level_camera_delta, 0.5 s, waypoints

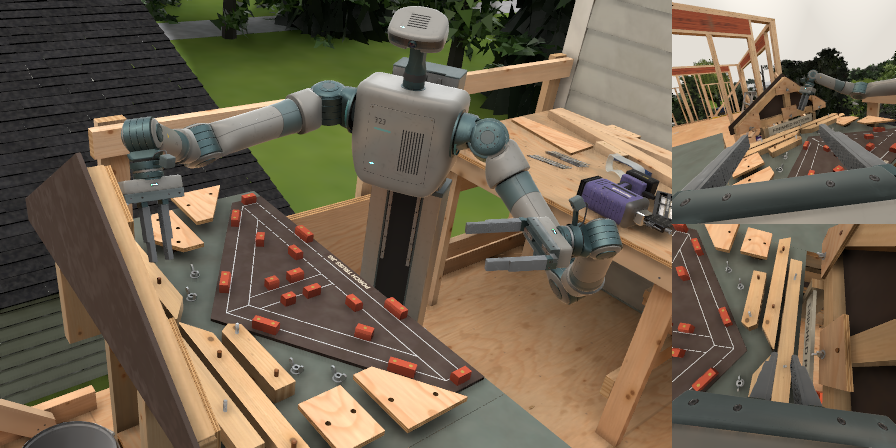R -303 795 1206, 21 88 -42, -81 -8 -59, 24. L 361 679 1159, -99 8 -11, -12 -1 99, 128. Base. Camera 977, 5 49 87, 100 -9 0

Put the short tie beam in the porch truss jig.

R482592487500499505500 L500500500500500500500 B500500500
